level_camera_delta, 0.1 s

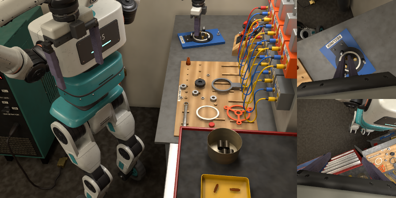R -222 504 699, 0 100 0, 63 0 77, 128. L 211 906 1562, 0 100 0, 36 0 93, 12. Base. Camera 954, -5 66 75, 100 7 0

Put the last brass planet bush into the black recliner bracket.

R500500500 L500505500500500500488 B500500500
